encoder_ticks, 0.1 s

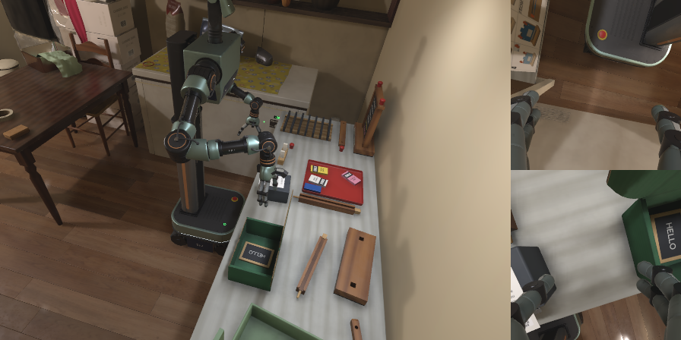R joints -3 66 114 56 -90 126, 438 -471 959, 17 -13 -98, -25 -96 9, 98, tips 0 -58 146, 12 56 147, -12 57 147. L joints -38 26 109 29 -74 17, 180 321 678, -9 -10 -99, -98 -18 11, 126, tips 0 75 145, 12 -74 147, -12 -74 147. Torso joints 742. Base. Camera 512 -1345 1831, -12 75 -65, 97 22 8
2017,2803,3346,2687,1021,3478,98,0,-58,146,12,56,147,-12,57,147,1614,2345,3292,2373,1207,2245,126,0,75,145,12,-74,147,-12,-74,147,742,0,0,2048

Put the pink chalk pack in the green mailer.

2017,2804,3346,2688,1021,3478,98,0,-58,146,12,57,147,-12,57,147,1615,2345,3292,2373,1207,2245,126,0,75,145,12,-74,147,-12,-74,147,742,0,0,2050
